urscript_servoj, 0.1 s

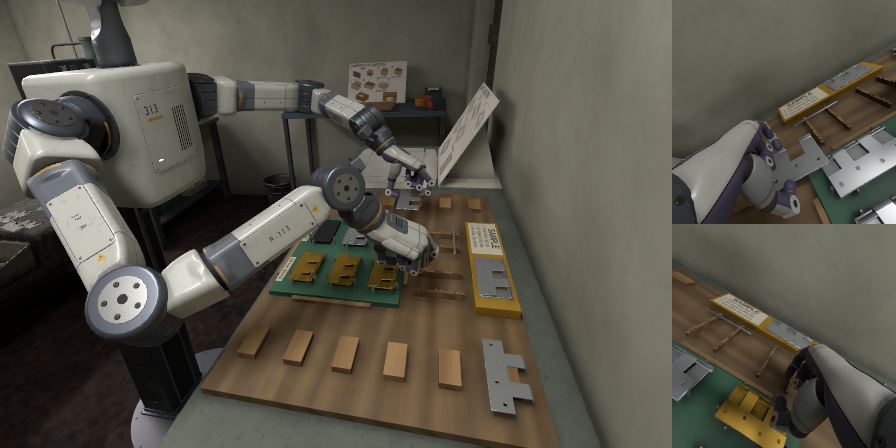R joints 49 30 -46 95 39 -72 46, 640 -112 905, 0 25 -97, 100 5 2, 16, tips 17 25 107, 17 69 108, 6 43 74, -10 40 66, -22 39 60. L joints 78 50 -88 100 54 -48 62, 632 176 919, 6 -24 -97, -99 6 -8, 31, tips 16 -16 110, 16 -78 110, 7 -44 63, -10 -43 56, -22 -42 51. Torso joints 677. Base. Camera 669 -704 1296, -23 86 -45, 97 22 -6
servoj([0.8580, 0.5272, -0.8009, 1.6545, 0.6889, -1.2606, 0.8027]) # right
rq_move(212) # right
set_thumb([0.017, 0.025, 0.107]) # right
set_index([0.017, 0.069, 0.108]) # right
set_middle([0.006, 0.043, 0.074]) # right
set_ring([-0.010, 0.040, 0.066]) # right
set_little([-0.022, 0.039, 0.060]) # right
servoj([1.3649, 0.8799, -1.5371, 1.7429, 0.9421, -0.8432, 1.0811]) # left
rq_move(174) # left
set_thumb([0.016, -0.016, 0.110]) # left
set_index([0.016, -0.078, 0.110]) # left
set_middle([0.007, -0.044, 0.063]) # left
set_ring([-0.010, -0.043, 0.056]) # left
set_little([-0.022, -0.042, 0.051]) # left
set_torso([0.677])
set_base([0.000, 0.000, 0.0000])

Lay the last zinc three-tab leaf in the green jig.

servoj([0.9010, 0.5592, -0.7661, 1.4948, 0.7958, -1.1915, 0.6463]) # right
rq_move(211) # right
set_ring([-0.010, 0.040, 0.065]) # right
set_little([-0.021, 0.039, 0.060]) # right
servoj([1.3522, 0.9038, -1.5489, 1.9310, 0.8249, -0.9330, 1.2548]) # left
rq_move(215) # left
set_thumb([0.016, -0.021, 0.109]) # left
set_index([0.017, -0.073, 0.109]) # left
set_middle([0.007, -0.044, 0.064]) # left
set_ring([-0.011, -0.043, 0.056]) # left
set_base([0.000, 0.000, -0.0001])
